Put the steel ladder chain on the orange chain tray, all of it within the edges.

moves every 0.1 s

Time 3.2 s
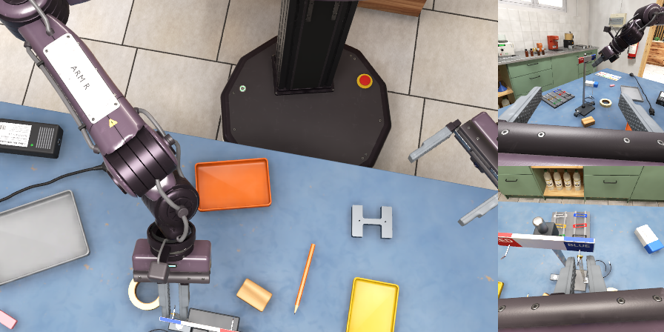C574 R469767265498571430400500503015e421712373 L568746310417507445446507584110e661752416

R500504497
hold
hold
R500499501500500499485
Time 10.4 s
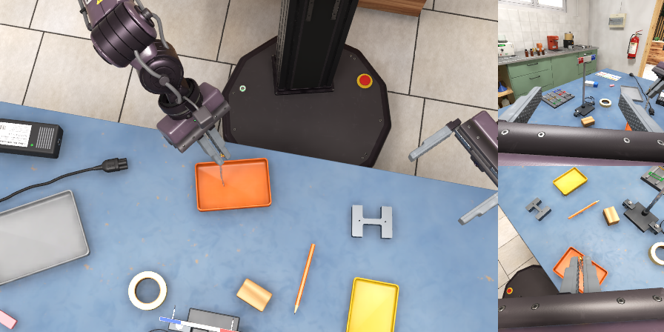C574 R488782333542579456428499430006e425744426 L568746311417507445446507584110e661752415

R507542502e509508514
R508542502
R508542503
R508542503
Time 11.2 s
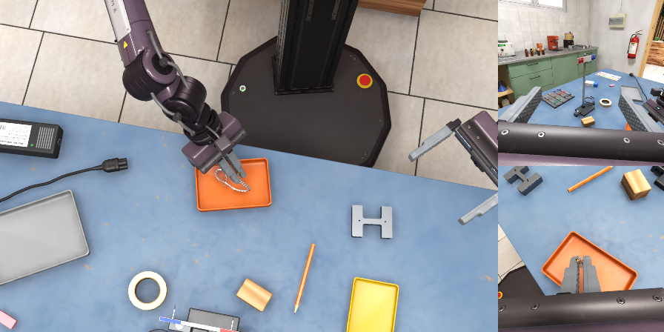C574 R494819334543579456428500430006e434753434 L568746311417507445446507584110e661752415

R506530502e513513502
R504522502
R503514501
R501506501
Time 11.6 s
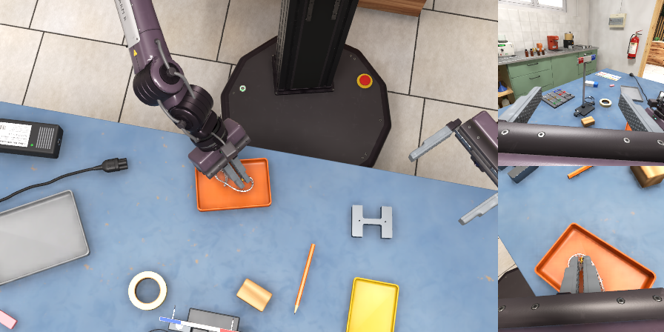C574 R496827334543579455428500431006e438757434 L568746311417507445446507584110e661752415

hold
hold
hold
hold
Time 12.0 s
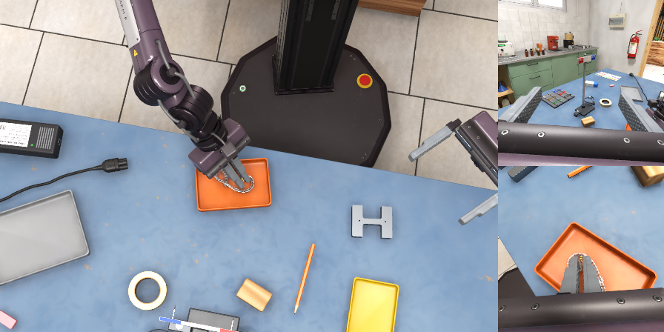C574 R496828334543579455428500431006e438757434 L568746311417507445446507584110e661752415

hold
hold
R499500500
hold
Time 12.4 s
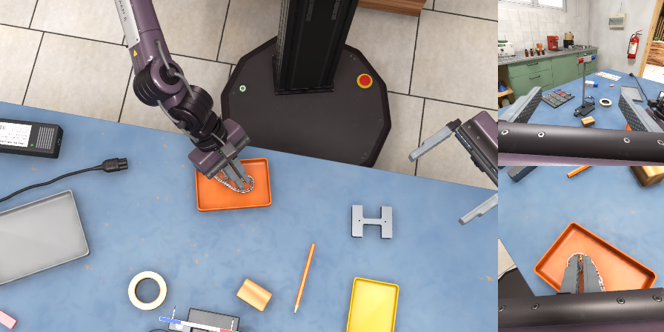C574 R496828334543579455428500431006e438757434 L568746311417507445446507584110e661752415

hold
hold
R500499501500500500525
hold
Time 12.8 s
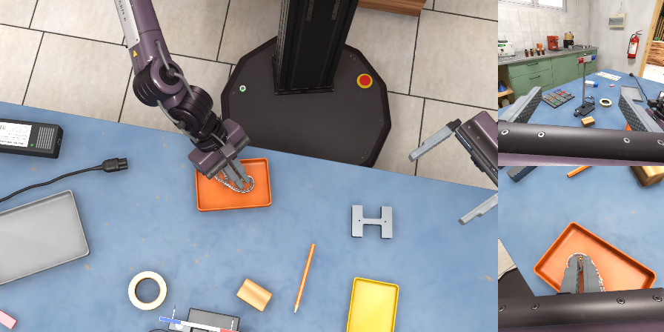C574 R496828334543579456428500431006e438757434 L568746311417507445446507584110e661752415

hold
hold
hold
hold
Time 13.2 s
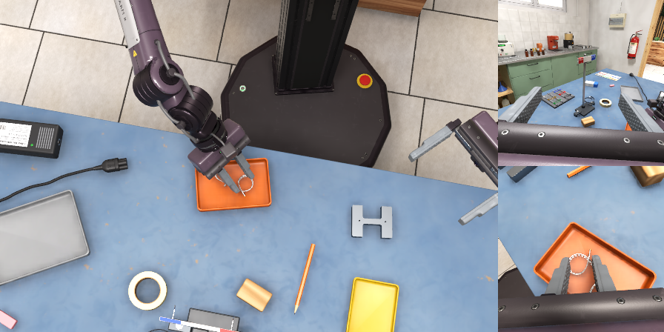C574 R496828334543579456428500431031e438757434 L568746311417507445446507584110e661752415

R500497501499500500510
R500487502
R498475503500500500540
R494463506500500500540e489485503
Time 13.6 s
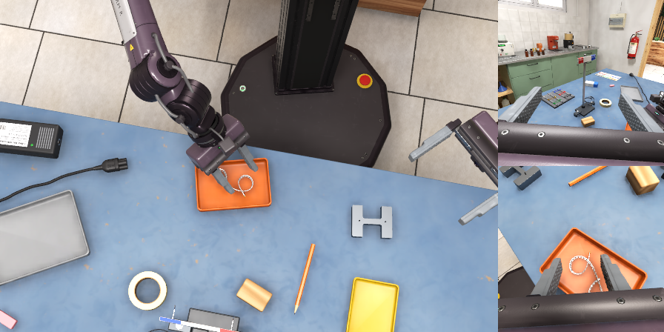C574 R495822334543578455428500431055e436755435 L568746311417507445446507584110e661752415

R491457511500500500540e488480508
R487455515500500500540e490478513
R485458517500500500529
R486468515
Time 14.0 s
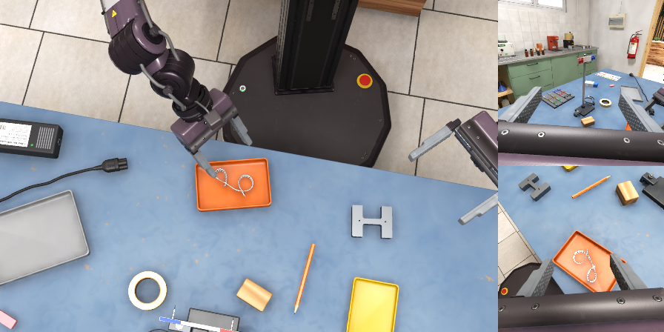C574 R489802341543578455428499431087e432746441 L568746311417507445446507584110e661752415

R490479512e505494512
R495490507e507502506
R498497502
hold
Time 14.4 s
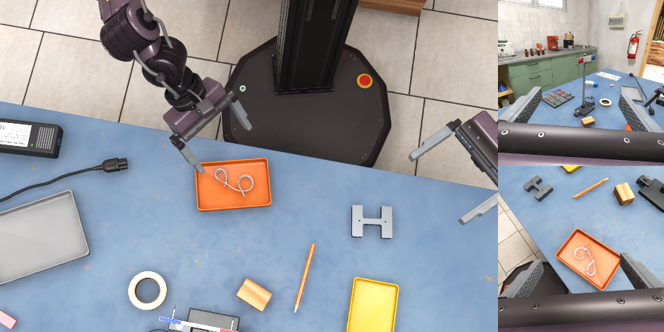C574 R487798343543578455428500431110e434744445 L568746311417507445446507584110e661752415

hold
hold
hold
hold
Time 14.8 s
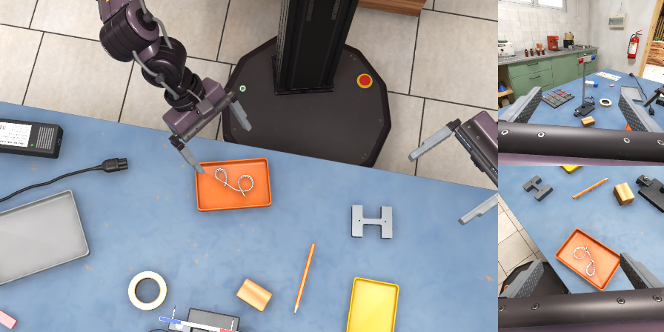C574 R487798343543578455428500431110e434744445 L568746311417507445446507584110e661752415

hold
hold
hold
hold
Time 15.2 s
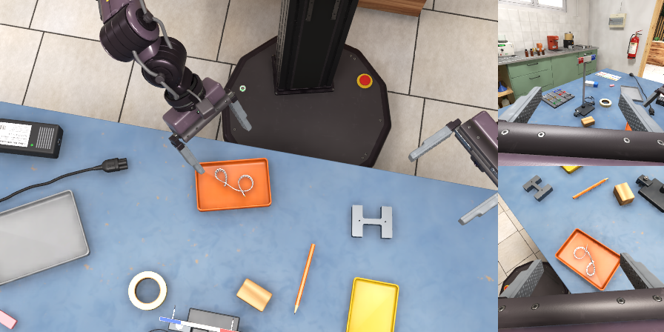C574 R487798343543578455428500431110e434744445 L568746311417507445446507584110e661752415

done
